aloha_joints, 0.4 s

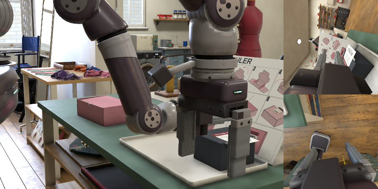R joints -14 19 51 66 0 44 -16, 476 -86 164, 0 0 -100, 50 -87 0, 94. L joints -10 33 86 39 35 -72 -102, 602 218 168, 92 39 -1, -1 0 -100, 30. Torso joints 843. Base. Camera 324 -603 357, 9 98 -18, 100 -9 0
[-0.172, 0.582, 1.500, 0.687, 0.608, -1.249, -1.781, 0.32, -0.245, 0.327, 0.896, 1.149, -0.004, 0.765, -0.278, 1.00, 0.843, 0.000, 0.000, 0.000]

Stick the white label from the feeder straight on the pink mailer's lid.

[-0.219, 0.870, 1.389, 0.551, 0.659, -1.294, -1.771, 0.32, -0.246, 0.327, 0.896, 1.149, -0.005, 0.765, -0.277, 1.00, 0.843, 0.000, 0.000, 0.000]
